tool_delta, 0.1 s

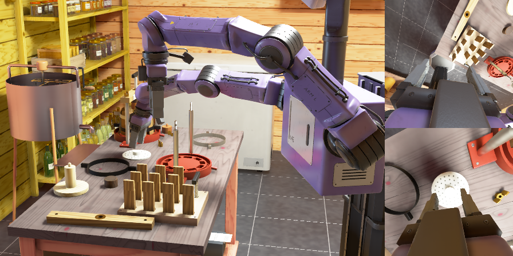R -222 656 2000, -23 97 9, 36 0 93, 56. L -94 348 1353, 0 100 0, -14 0 99, 94. Base. Camera 712, 0 28 96, 100 0 0

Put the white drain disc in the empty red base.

R502501514500501501500 L499499500 B500500500
